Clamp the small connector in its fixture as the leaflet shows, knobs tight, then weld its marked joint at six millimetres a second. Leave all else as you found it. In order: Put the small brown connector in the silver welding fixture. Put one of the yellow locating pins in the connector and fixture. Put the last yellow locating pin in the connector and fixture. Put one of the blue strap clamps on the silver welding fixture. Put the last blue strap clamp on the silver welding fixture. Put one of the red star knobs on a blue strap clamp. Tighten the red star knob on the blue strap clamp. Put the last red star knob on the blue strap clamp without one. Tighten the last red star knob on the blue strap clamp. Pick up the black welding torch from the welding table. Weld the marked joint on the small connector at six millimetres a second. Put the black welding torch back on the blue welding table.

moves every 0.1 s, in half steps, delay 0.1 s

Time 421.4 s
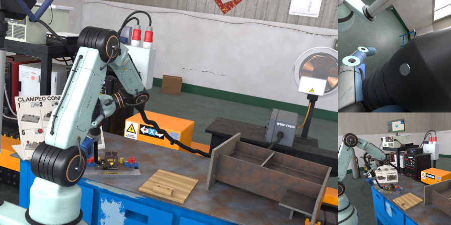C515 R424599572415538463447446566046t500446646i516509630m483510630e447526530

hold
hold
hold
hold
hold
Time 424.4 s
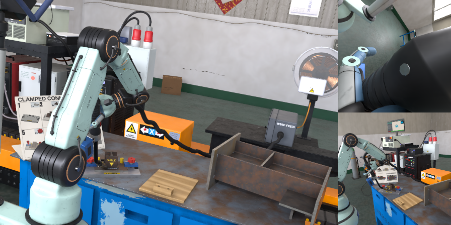C515 R424599572415538463447446566046t500446646i516509630m483510630e447526530

hold
hold
hold
hold
hold
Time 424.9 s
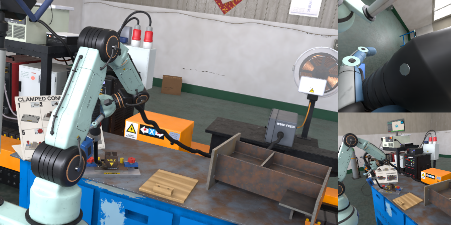C515 R424599572415538463447446566046t500446646i516509630m483510630e447526530

hold
hold
hold
hold
hold
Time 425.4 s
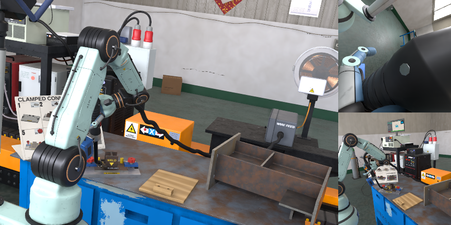C515 R424599572415538463447446566046t500446646i516509630m483510630e447526530

hold
hold
hold
hold
hold
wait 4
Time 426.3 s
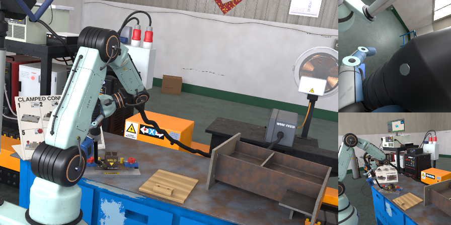C515 R424599572415538463447446566046t500446646i516509630m483510630e447526530

hold
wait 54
R495492509499504498500
R495484518498508496500
R494482521499510494500
R494482521499512494500
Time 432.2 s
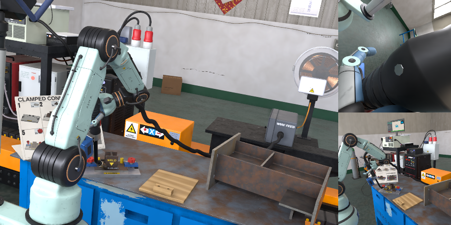C515 R423597575414539467450448569046t500446646i516509630m483510630e446526529

R494482521499512494500
R494482521500512496500
R496482515502512495500
R503480510505510491500
R506478504510508488500
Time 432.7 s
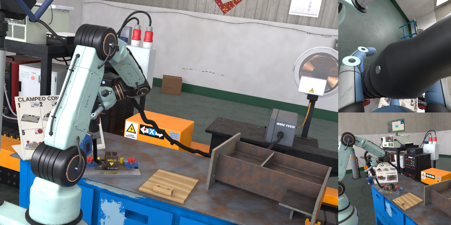C515 R423592580413544477455449574046t500446646i516509630m483510630e444524524

R507482501510508488500
R504488498505504493500
R502496499503500496500
hold
R498500501
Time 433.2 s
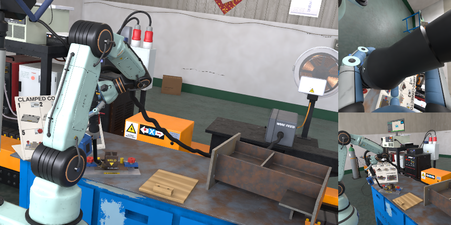C515 R425589580415550483455448572046t500446646i516509630m483510630e443522519

hold
hold
hold
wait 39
Rt500499501i506504506m495503506
Rt500499500i519511513m482510513
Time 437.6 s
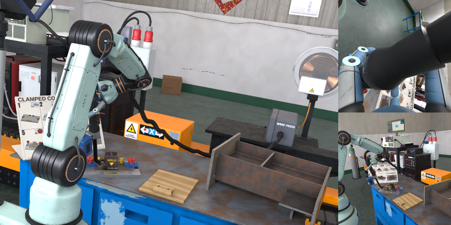C515 R425589579415550483455448572047t500446647i517509631m482511631e443522519

Rt500498500i526515514m475514514
Ri527515511m474515511
Rt500498499i518510505
Rt500500498
Rt500503497
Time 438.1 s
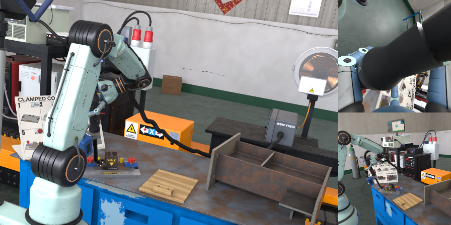C515 R425589580415550482454448572096t500443645i548527647m452528647e443522519

Ri501501500
Rt500503499
Rt500502500
Rt500501501
hold
Rt500501502
hold
Rt500503502i496498500m503498500
Rt500501501m504498500
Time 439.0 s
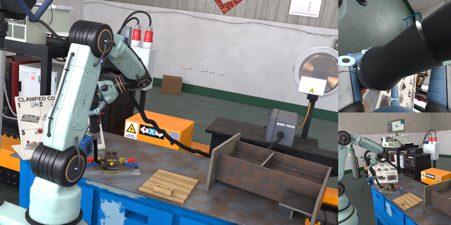C515 R425589580415550482454448572094t500446646i548528647m452528647e443522519

Rt500500501i496498500
Rt500499500i496497500m504498500
Rt500499500i496497500m504498500
Ri496497500m504497500
Ri496498500m504497500
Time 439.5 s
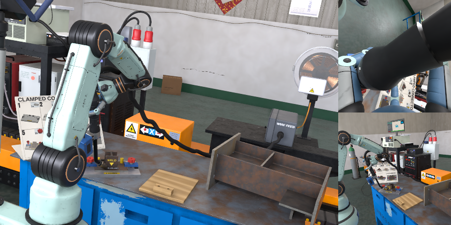C515 R425589580415550482454448572085t500445646i542524647m458525647e443522519

Ri495498499m504497499
Ri495498498m504498498
Ri496498496m505498496
Ri495497494m505497494
Ri496498494m504497494
Ri496498494m504498494
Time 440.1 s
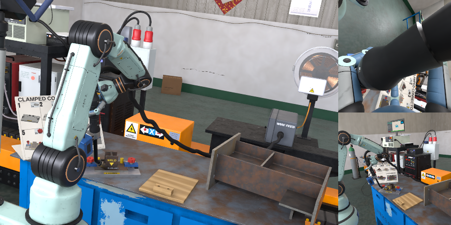C515 R425589580415550482454448572072t500445646i533519641m466519641e443522519

Ri496498494m504498494
Ri496497494m504498494
Ri496497495m504498495
Ri496497497m504498497
Ri496498499m504498499
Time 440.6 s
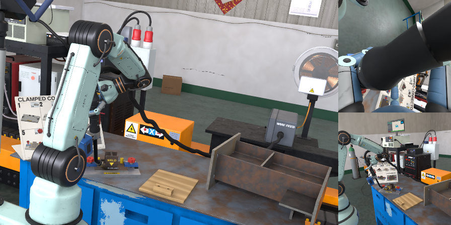C515 R425589580415550482454448572063t500445646i527515633m473516633e443522519

Ri496498500m504498500
Rt500497500i496498500m504497500
Rt500494500i496498500m504497500
Rt500492500i496498500m504497500
Rt500493500i496498500m505497500
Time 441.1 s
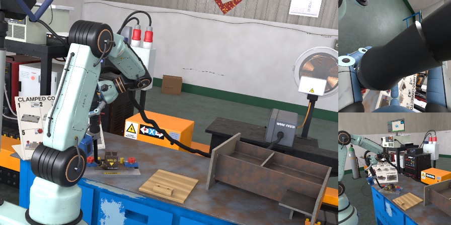C515 R425589580415550482454448572058t500439646i521512632m478512633e443522519

Rt500493500i496498500m505498500
Rt500494500i496497500m505498500
Rt500495500i496497500m505497500
Rt500496500i496497500m504497500
Rt500497500i496498500m504497500
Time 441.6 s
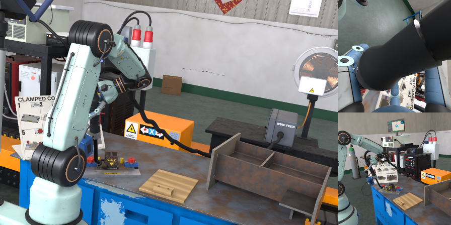C515 R425589580415550482454448572055t500429646i516509632m485509633e443522520

Rt500497500i496498500m505497499
Ri496498500m505497500
Rt500498501i496498500m505498500
Ri496498500m504498500
Rt500498501i496498500m505497500
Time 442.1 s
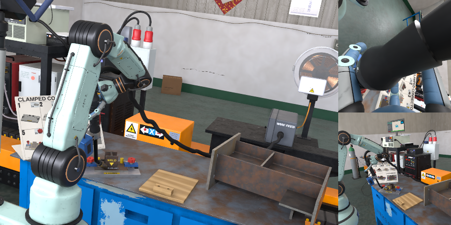C515 R425589580415550482454448572049t500424646i510506633m491505633e443522520

Rt500498500i496497500m504497500
Rt500498500i496497500m504498500
Rt500498500i495497500
Rt500502502i497499498m503499498
Rt500506502i495498495m505498495
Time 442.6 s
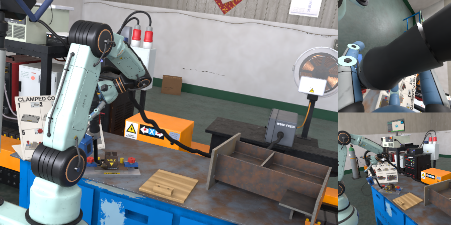C515 R425589580415550482454448572047t500420646i507503634m494502634e443522519

Rt500507502m506498495
hold
Ri495499497
hold
hold
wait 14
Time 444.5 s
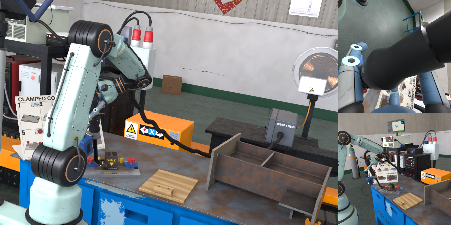C515 R425589579415550483454448572042t500427648i507502632m494501632e443522519

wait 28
Rt500503501i498501500m502501500
Rt500511501i511508508m489509508
Rt500521500i527517513m473518513
Rt500522499i530518512m468520512
Rt500518497i524514507m474515507
Rt500513496
Rt500509495
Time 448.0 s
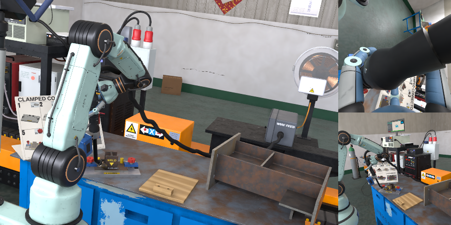C515 R424589579415550483455448572074t500453647i538522646m462522646e443522519

Rt500505496
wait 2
Rt500500501
hold
R498500501502500499500t500496502i504503501m497502501
R497498499510494502500t500486501i514508500m486508500
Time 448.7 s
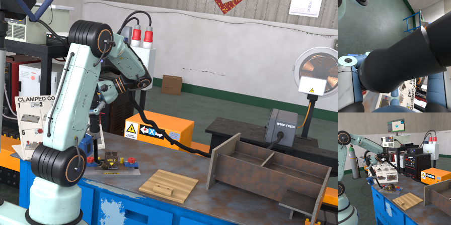C515 R424589579415550483455448572075t500456644i540523646m460523646e442522519

R497496495517488503500t500483501
R497494495520486504500t500481501i510506500
R497494495521486506500t500486501
R497496495522486505500
R496496495522488505500
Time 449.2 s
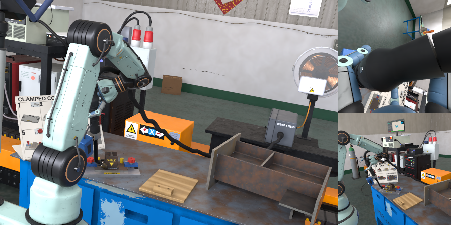C515 R424588578415550483449434556113t500430646i554531647m447531646e442521518

R496494495522488505500t500501501
R497496495520488504500t500504501
R499498498511492504500t500506501
R498500501t500506501
Rt500506500
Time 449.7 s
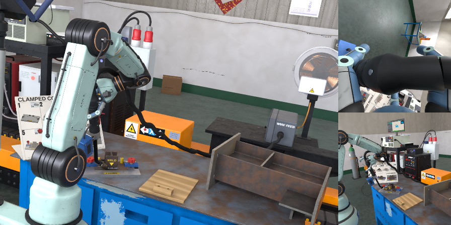C515 R424587577415550483448426543111t500433647i554531647m446531646e441521516

Rt500501500i496498500m505497501
hold
Rm505497500
Ri496498500m504498500
R499500503i496498500m504498500
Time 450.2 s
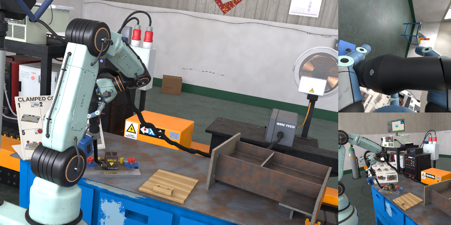C515 R424587577415550483448426543102t500433647i548528647m453527647e441521516

Ri496498500m504498500
Ri496498500m504498500
Ri496497500m504498500
Ri496497500m504498500
Ri496497500m504497500
Ri496498500m504497500
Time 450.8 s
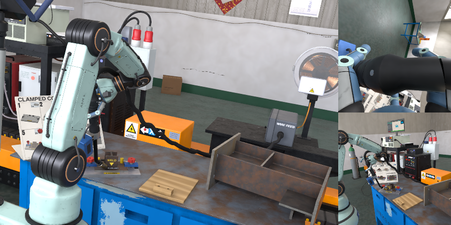C515 R424587577415550483448426543094t500433647i543525647m458524647e441521516

Ri496498500m504497499
Ri496498499m504498497
Ri496497498m504498496
Ri496497496m505497494
Ri495497494m505497494
Ri496498494m504498494
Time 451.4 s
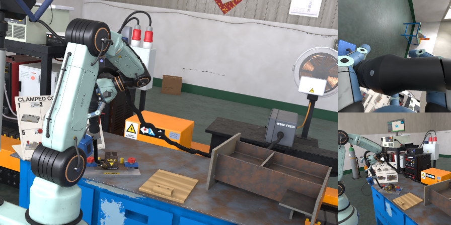C515 R424587577415550483448426543083t500433647i536520644m466520642e441521516

Ri496498494m504498494
Ri496498494m504498494
Ri496498494m504498496
Ri496498495m504498497
Ri496498497m504498499
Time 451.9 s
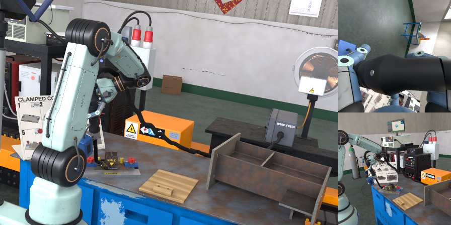C515 R424587577415550483448426543072t500433647i529517634m472516633e441521516

Ri496498499m504497500
Ri496498500m504497500
Ri496497500m504497500
Ri496497500m505498500
Ri496497500m504498500
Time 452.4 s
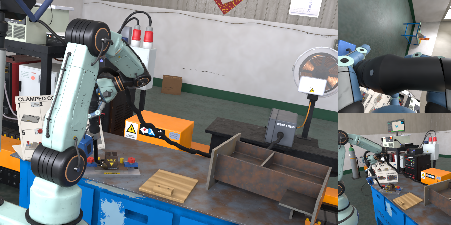C515 R424587577415550483448426543062t500434647i523513633m479512633e441521516

Ri496498500m504498500
Ri495498500m504497500
Rt500499500i495498500m504497500
Rt500498500i496498500m504497500
Rt500497500i496497500m505498500
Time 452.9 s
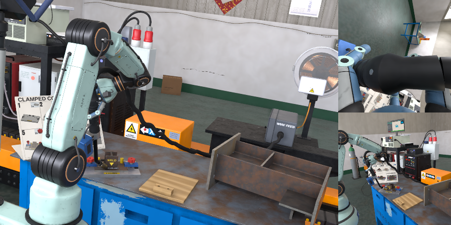C515 R424587577415550483448426543055t500433646i517510633m484509633e441521516

Rt500497500i496497500m505498500
Rt500497500i496497500m505498500
Rt500497501i495498500m505497500
Rt500497501i495498500m504497500
Rt500497501i495498500m505497500
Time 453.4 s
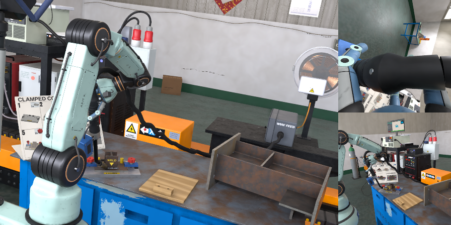C515 R424587577415550483448426543050t500426646i512507633m491506633e441521516

Rt500497500i495497500m505497500
Rt500498500i496497500
Rt500498500i495497499
Rt500503502i497498497m504498497
Rt500506502i496498495m505498495
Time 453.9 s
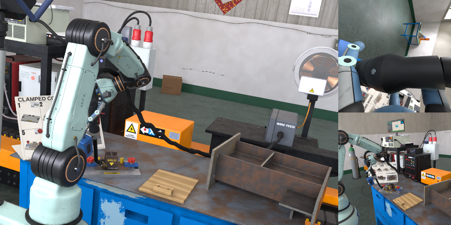C515 R424587577415550483448426543046t500421646i507503634m494502634e441521516

Rt500507502i495498495m506498495
hold
Ri495499497
hold
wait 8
R497500499504496500500
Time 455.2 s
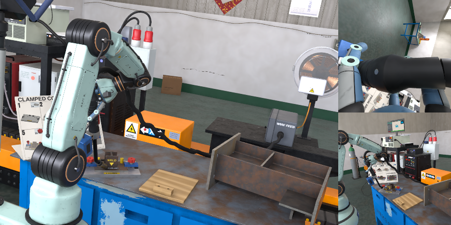C515 R424587577415550483448426543042t500426648i507503632m495501632e441521516

R499498498507494501500
R498498496510494502500
R498498496510494502500
R498498496510494502500
R499498498512492501500
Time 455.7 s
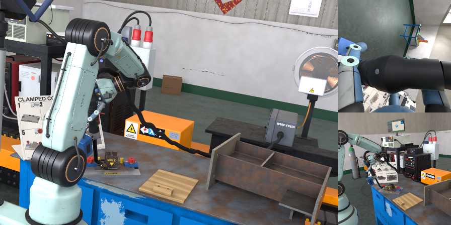C515 R424587576415550483447423536043t500424647i506504632m494500632e441521515

hold
hold
hold
hold
R498500505497502499500t500506502i500499500m502502500
R498502510486508498500t500514502i513507509m488510509
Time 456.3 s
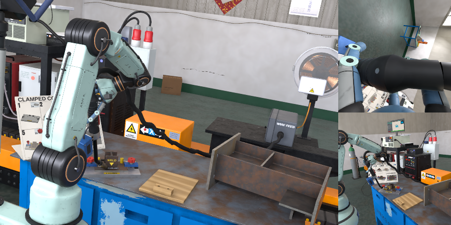C515 R424587576415550483447424537043t500424647i506504632m494500632e441521516

R499502512480512496500t500523500i527515512m471519513
R498504510479514494500t500522499i531518512m465522513
R498504510477514494500t500516498i527515508m472516507
R498504510475512494500t500510497m485509502
R499506512475512494500t500508495
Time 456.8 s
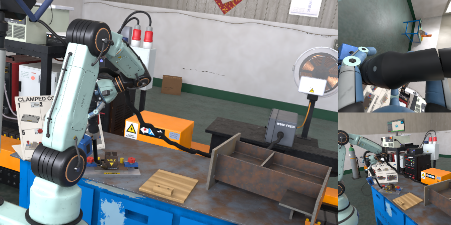C515 R424588578415550483450434556077t500449648i538522646m461522647e442521518

R501504511477512494500i502502500
R499502507484508495500
Rt500502500
Rt500501501
Rt500500502
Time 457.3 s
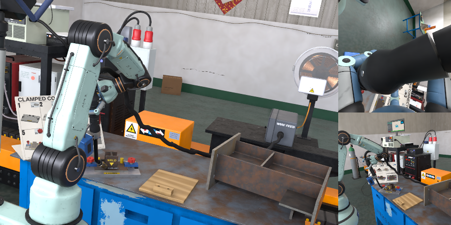C515 R424589579415550483453444568080t500453644i542525647m458524646e442522519

Rt500500502
Rt500500502
hold
Rt500501501
Rt500502501i498499500m502499500
R500500500t500505501i495497500m505497500
R502502499t500512499i485491498m515491498
R502502499t500518496i478487494m522487494
R502502499t500522494i474485491m526485491
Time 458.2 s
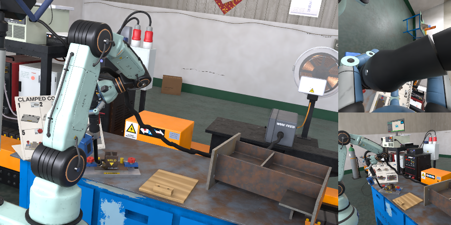C515 R424589579415550483453444568064t500458646i534520646m466519646e442522519

Rt500513497i486492495m515492495
R503500501t500509498i492495497m508496498
R502502499t500487502i513507497m487507497
R502502499t500494492i508504493m492504493
R502502499t500497489
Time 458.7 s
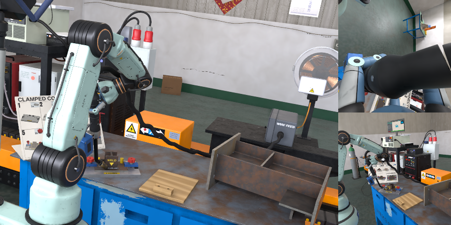C515 R425589578415550483453444568036t500467643i519511638m480511638e442522519

R502502499t500504492i497499496m503499496
R502502499t500503502i491495497m509495497
R504502498t500503505i485492493m515492493
Rt500502504i488493494m512493494
R502502499t500498502i494497498m506497498
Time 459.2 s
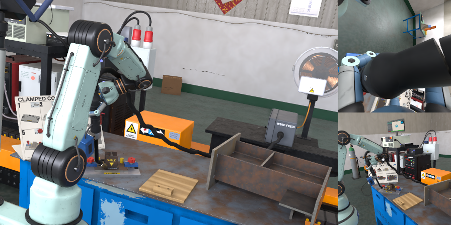C515 R426590578415550483453444568021t500468639i511506628m489506628e443522519

R502504499t500503497i494496501m506497501
R502504499t500506491i495497502m505497502
Rt500508492i494497501m505497501
Rt500507495i494497500m505497500
Ri495498498
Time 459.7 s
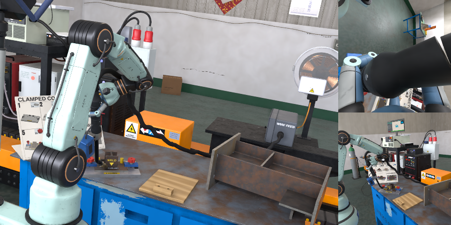C515 R426590577415550483453444568012t500474632i507503631m493503631e443522518

Rt500502500
Rt500504499i492498496m508497496
Rt500504499i491497496m509496496
Rt500505498i490497495m510496495
Rt500505499i489497494m511496494
Rt500505499i488497493m512496493
Rt500505499i487497492m513496492
Rt500505498i485497491m514496491
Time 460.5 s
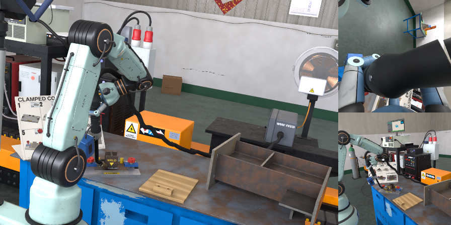C515 R426590577415550483453444568005t500482630i506497633m494499633e443522518

Rt500505498i484497490m515495490
Rt500505498i483497489m516495489
Rt500506498i483497488m517495488
R503502492505496497500i483497488m517495488
R506506481513492494500t500507497i482497487m518495486
R508508476516490492500i481496486
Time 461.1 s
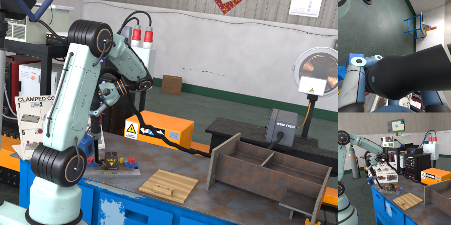C515 R427591575416552483450442564002t500484630i505496633m495497634e442521517

R509510473516488492500t500508496i481496485m519494485
R509508473516488492500i480496485m520494484
R509508473516490492500t500509495i480495484m520494483
R506508472518490491500t500509494i479495483m521493482
R506508472517488489500t500510494i478494482m521493481
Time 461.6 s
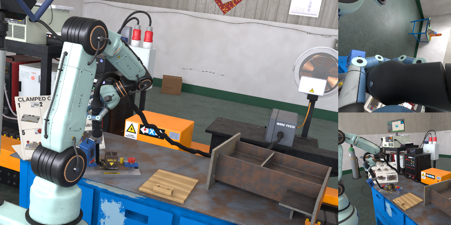C515 R430594567422561485440436548002t500485631i505496633m495497634e439519509

R507508474515488490500t500510493i478494481m522493480
R509508473515490490500t500511493
R508500476513492491500i477494480m523492479
R506492477510492493500t500511492i477493479
R505484482t500511492
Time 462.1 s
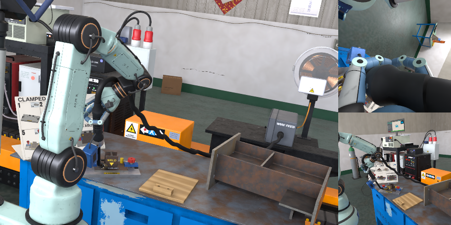C515 R432595561426566487435434537002t500485631i505496633m495497634e435518503

R505478484
R505476484
R504476485
R502480486
R502482486
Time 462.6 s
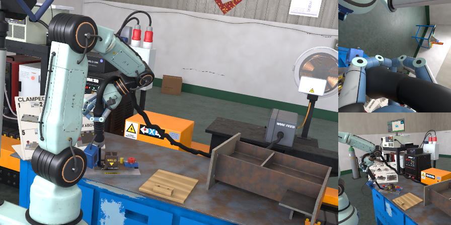C515 R433591558425565486435433537002t500485631i505496633m495497634e434518500

R501486488
R499488494
hold
hold
hold
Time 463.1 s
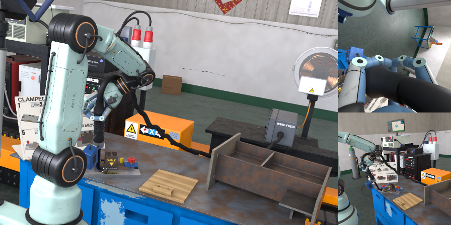C515 R433590557425564484436434538002t500485631i505496633m495497634e434518500

hold
hold
hold
R505474487
R512456479
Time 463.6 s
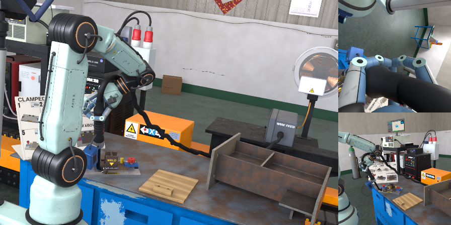C515 R434588556425564484436434539002t500485631i505496633m495497634e433518500

R517448476
R523450482512502488500
R538456504511504486500
R552466524511508481500
R560474535512510479500
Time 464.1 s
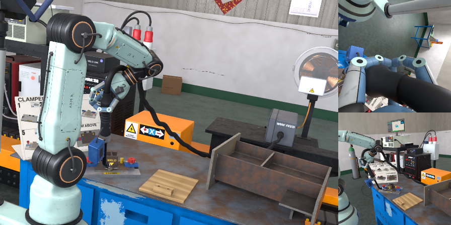C515 R443580556426566485435437542002t500485631i505496633m495497634e434518501

R560474540512512479500
R560474540510512480500
R559476538510510480500
R560476540510510480500
R560476542510512480500t500512492
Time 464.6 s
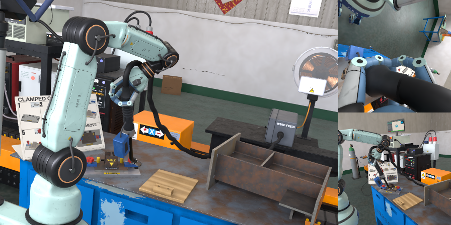C515 R461576568433574492433445550002t500485631i505496633m495497634e443520510

R561476539508512480500
R561476539508512480500
R562476541508512480500
R560476542508512480500
R560474540508512480500i477494480
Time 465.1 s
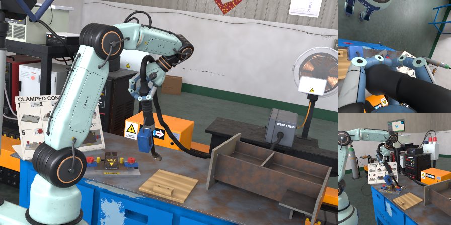C515 R478573580440580498434453558003t500485631i505495633m495497634e452524519

R559474538506512481500
R543478528507508483500
R526482516507504488500
R512484505
hold
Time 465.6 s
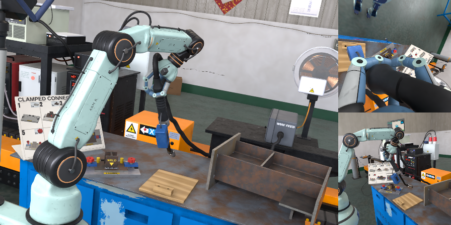C515 R487572585444583500434456562003t500485631i505495633m495497634e459528525

hold
hold
hold
hold
hold
